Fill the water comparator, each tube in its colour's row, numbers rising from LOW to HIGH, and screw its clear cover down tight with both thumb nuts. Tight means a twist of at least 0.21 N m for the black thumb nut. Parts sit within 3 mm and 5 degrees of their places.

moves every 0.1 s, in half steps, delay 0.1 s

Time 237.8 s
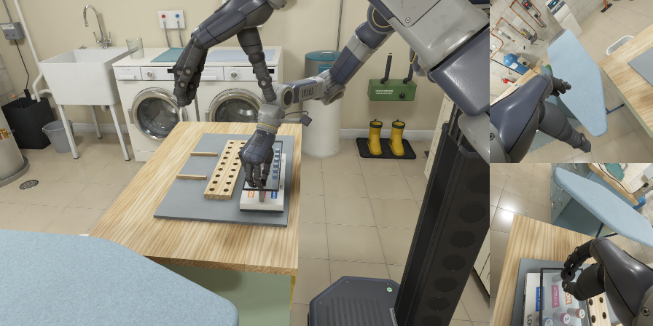C530 R503628444500600500432500426019t513528624i524563626m506563625r490542556l478542551e566593524 L489539366500600500599500485096t515512623i521394624m504394625r487393622l472396602e560533318

R503500500501610502500
R503500500503612500500e473508432
R503500500503612500500t506521493
R503500500503610500500
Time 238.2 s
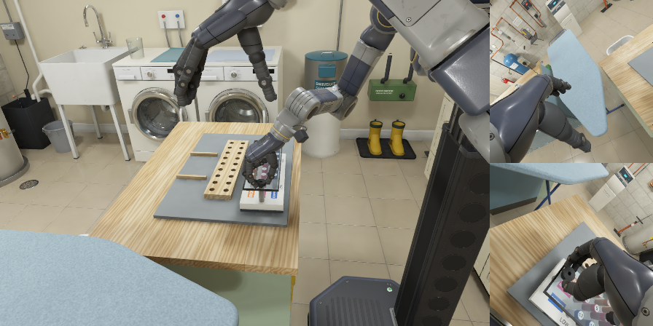C530 R503629444501600499400501500019t514528624i524563626m506563625r490543556l478542551e569599509 L490538366500600500599500485096t515512623i521394624m504394625r487393622l472396602e560533318

R503498500501580502500
R503498500501536502500
hold
hold
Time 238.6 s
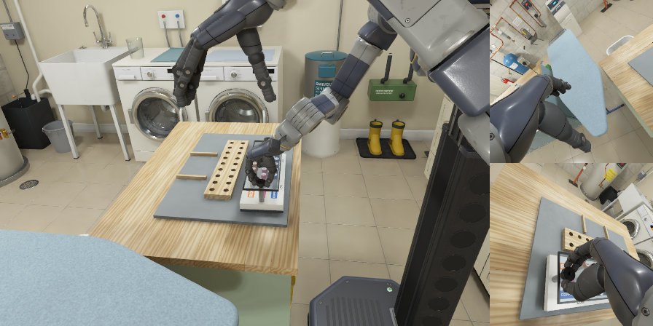C530 R503629444499600499416500555019t515528624i524563626m506562625r490543556l478542551e560597498 L489539366500600500599500485096t515512623i521394624m504394625r487393622l472396602e560533318

R502498499502500499500
hold
hold
R503498500500498500500t504517495i498490497m499493497
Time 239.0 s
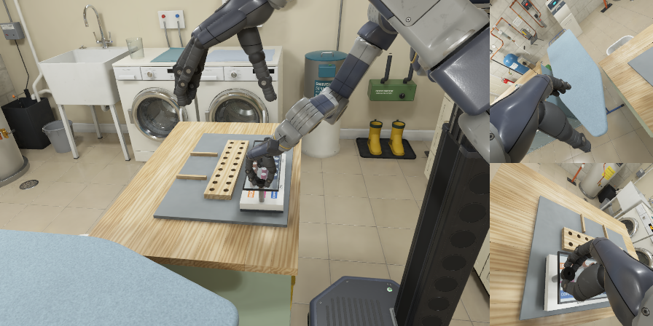C530 R503629444500600500417500555019t515528624i524563626m506562625r490543556l478542551e560596498 L489538366500600500599500485096t515512623i521394624m504394625r487393622l472396602e560533318

R503498500500496500500t501507499i499496499m500497499e494496505
R502500499500494500500t500499500i500501500m500501500
R503500500500490500500t500498500i500502500m501502500
R503498500500474500500t501497500i500503500m500503500
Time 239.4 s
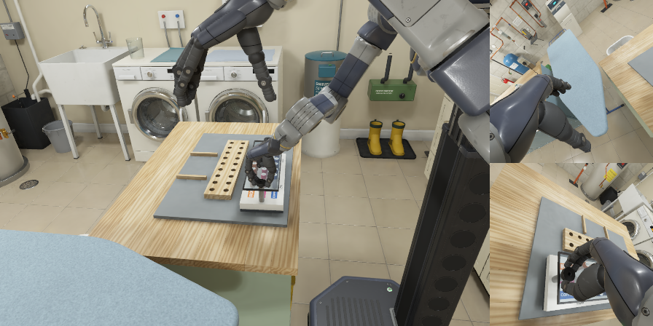C530 R502629444500600500415500552022t514526624i524564626m506564625r490543556l478542551e559596499 L489538366500600500599500485096t515512623i521394624m504394625r487393622l472396602e560533318

R503498500500452500500t501497500i500504500m500504500
R501498502500424500500t500494500i500508500m500508500r500500503l500500502
R503498503500402500500t500496500r500497506l500499503e553512562
R504496505500392500500r500499504l500499503
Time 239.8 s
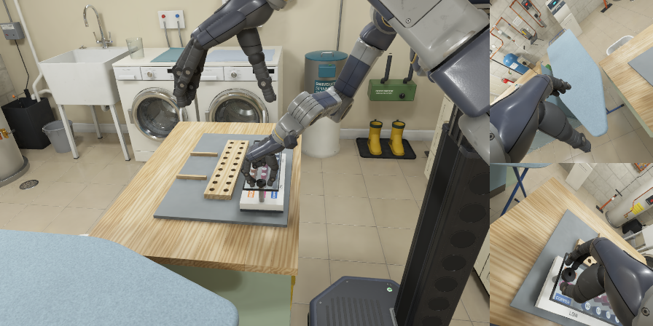C530 R502628444501600500401501510034t515522624i524571626m506571625r490543558l478542552e566599505 L489539366500600500599500485096t515512623i521394624m504394625r487393622l472396602e560533318

R504496502500390500500i500501499r500498505l501498505e516488567
R503496500498392501500r500499505
R501498502498394501500r500498503l501499504
R503500503499394498500r500500502l500500502
